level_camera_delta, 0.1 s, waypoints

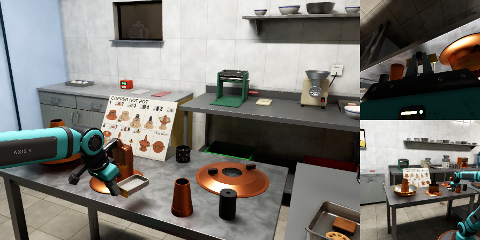R -215 497 831, 25 92 31, -77 0 64, 13. Camera 591, 0 29 96, 100 0 0

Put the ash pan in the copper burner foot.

R443511481500496501487
